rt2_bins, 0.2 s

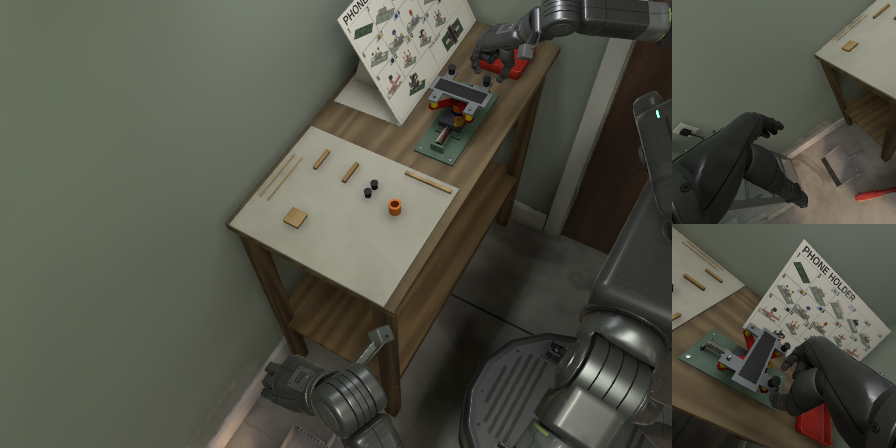R 489 -364 963, 6 0 -100, 100 3 6, 22, tips 15 20 125, 15 72 126, 6 43 74, -10 41 65, -22 40 59. L 395 428 988, 0 0 -100, -100 0 0, 96, tips 15 12 123, 21 -106 124, 4 -106 125, -13 -107 122, -28 -104 102. Base. Camera 114 592 1926, 38 -40 -84, -82 -57 -10

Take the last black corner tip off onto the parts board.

0 128 128 117 128 128 128 215 128 131 128 128 124 128 128 128 128 128 128 128 128 128 128 128 128 128 128 128 128 0 128 128 128 128 128 128 128 128 128 128 128 128 128 128 128 128 128 128
